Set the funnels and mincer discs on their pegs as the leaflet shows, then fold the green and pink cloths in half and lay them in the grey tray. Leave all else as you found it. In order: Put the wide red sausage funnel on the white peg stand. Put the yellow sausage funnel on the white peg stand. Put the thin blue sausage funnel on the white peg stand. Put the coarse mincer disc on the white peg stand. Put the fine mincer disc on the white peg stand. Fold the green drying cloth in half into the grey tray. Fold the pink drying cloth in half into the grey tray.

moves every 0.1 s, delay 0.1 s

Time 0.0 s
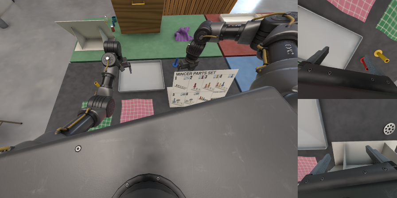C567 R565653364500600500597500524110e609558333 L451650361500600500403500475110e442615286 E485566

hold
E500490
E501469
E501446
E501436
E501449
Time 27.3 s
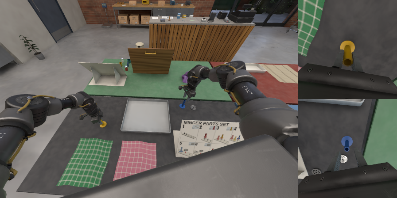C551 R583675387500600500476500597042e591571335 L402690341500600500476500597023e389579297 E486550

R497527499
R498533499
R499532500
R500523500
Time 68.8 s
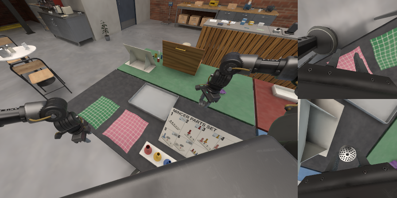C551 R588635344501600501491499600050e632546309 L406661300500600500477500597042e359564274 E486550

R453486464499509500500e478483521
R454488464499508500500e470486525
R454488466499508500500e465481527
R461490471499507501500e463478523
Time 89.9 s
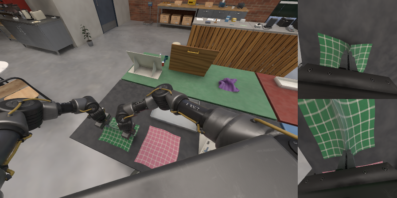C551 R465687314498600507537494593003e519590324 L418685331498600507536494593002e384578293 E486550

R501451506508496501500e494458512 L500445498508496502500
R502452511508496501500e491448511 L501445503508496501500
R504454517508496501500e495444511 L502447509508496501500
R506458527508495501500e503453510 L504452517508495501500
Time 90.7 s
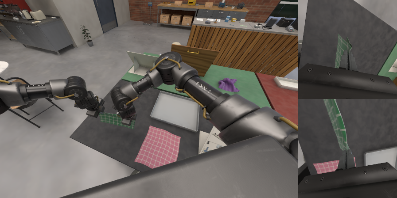C551 R469653330493596528523474594003e522559334 L420647340493596529523474594002e377555293 E486550

R510492561509490499500 L509494541510490499500e519501513
R511495561510490498500 L510498541510490498500
R511495561510490498500 L510498541510490498500
R510494560510490498500 L511499542510490498500
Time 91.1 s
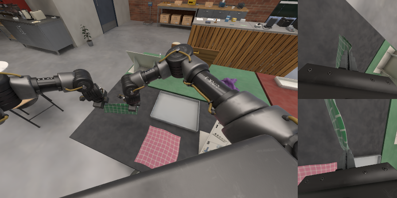C551 R473649354490592538509462592003e532554338 L424643355490592539509462592002e385555298 E486550

R510495560510490498500 L511500542510490498500
R510494560510490498500 L511501542510490497500
R510494560510491497500e509497502 L511501542510491497500e524510511
R509493558510491497500e504497501 L511502541510491496500e525509510
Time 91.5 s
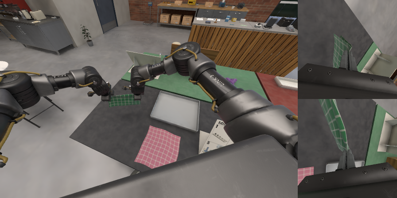C551 R478647378487586549495451587003e539554340 L428643372487586549495451587002e394559303 E486550

R507493555509491497500e501499501 L511502540510492496500
R505494542507493497500 L509502531508494497500
R504495529505495498500 L506501522505496498500
R501498513503498499500e502505501 L503500511503497499500
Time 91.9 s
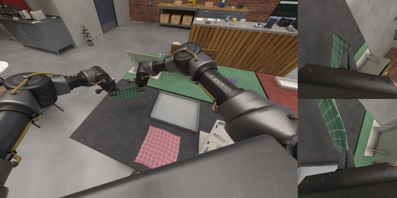C551 R481645400485581557483442579003e540554340 L433644387485581557484441579002e404563306 E486550

hold
hold
hold
hold
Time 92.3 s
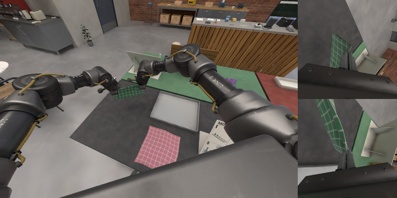C551 R482644403485580558482440578003e540556340 L434644390484580559481439577002e406564307 E486550

hold
hold
hold
hold
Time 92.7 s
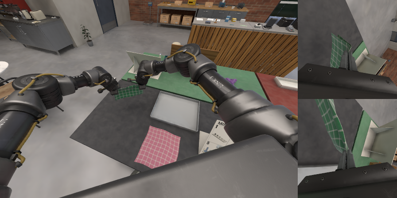C551 R482645403485580558482440578003e540556340 L434645390484580559481439577002e406564307 E486550

R500499500
hold
B500500494
B500500479
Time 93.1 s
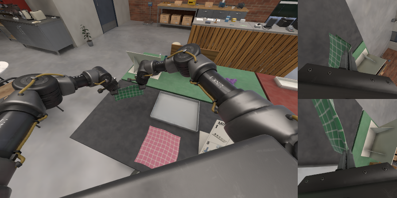C551 R482644403485580558482440578003e540556340 L434644390484580559481439577002e406564307 E486550

R502500500 B500500461
L504499501 B500500451
R505500501 L505499501500500501500 B500500452
B500500463
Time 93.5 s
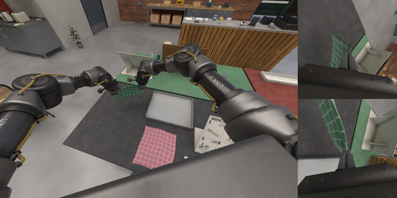C551 R482644403485580558482440578003e541556340 L434645390485580559481439577002e407564307 E486550

B500500482
R495499498 L495500498 B502500490
R494499498 L493500498 B506500482
L498501500 B511500465
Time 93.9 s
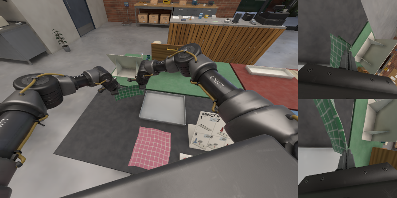C551 R482644403484580558482440578003e540556340 L433644390484579559482439577002e406564307 E486550

R504502503 B516499449
R508503504 L508501504 B520499439
B522499433
B523499431
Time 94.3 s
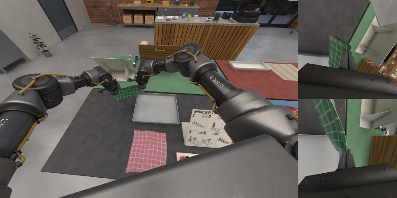C551 R482644403485580558481440578003e541556340 L434645390484580559481439577002e407564307 E486550

L498499498 B522499430
L499499498500501500500 B520499436
B518499442
L501499500 B514499454
